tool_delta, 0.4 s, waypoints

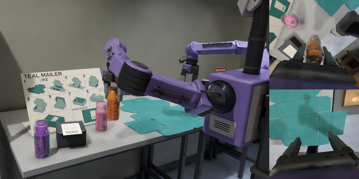R 331 363 1479, -5 100 -4, 77 7 64, 94. L -74 341 1097, 0 100 0, 89 0 -46, 54. Base. Camera 1347, 1 26 96, 100 -5 0

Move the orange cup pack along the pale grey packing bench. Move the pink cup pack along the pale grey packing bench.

R500500500 L501499536500500500498 B500500500
